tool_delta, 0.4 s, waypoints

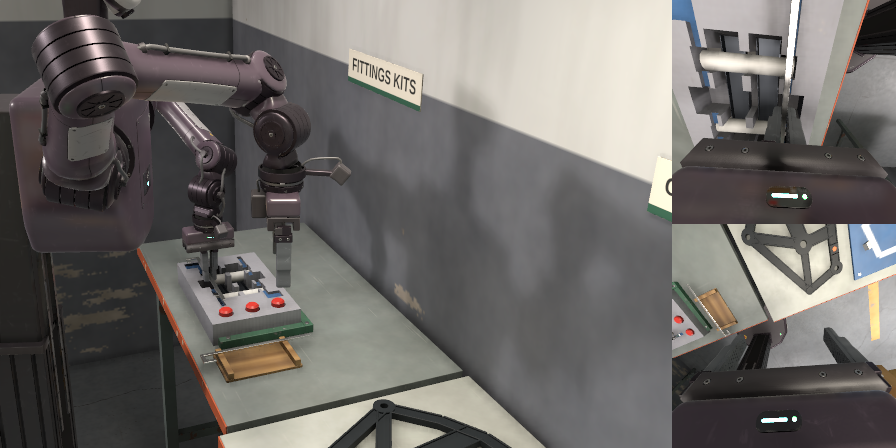R -68 472 1031, 0 100 0, 12 0 -99, 110. L -273 759 1573, 0 100 1, -91 0 -41, 7. Base. Camera 1630, 1 37 93, 100 -3 0

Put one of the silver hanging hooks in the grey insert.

R499500499500500500500 L499502502500501499493 B500500500
